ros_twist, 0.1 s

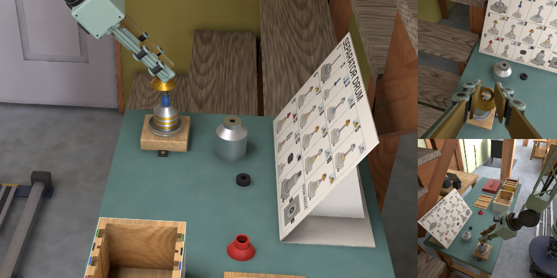R 651 467 204, 64 8 -76, 15 -99 2, 30. Camera 783 -827 971, -1 80 -60, 100 4 3

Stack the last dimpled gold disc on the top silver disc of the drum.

twist: {linear: {x: 0.006, y: 0.006, z: -0.006}, angular: {x: 0.00, y: 0.00, z: 0.00}}
gripper: {position: 0.000}
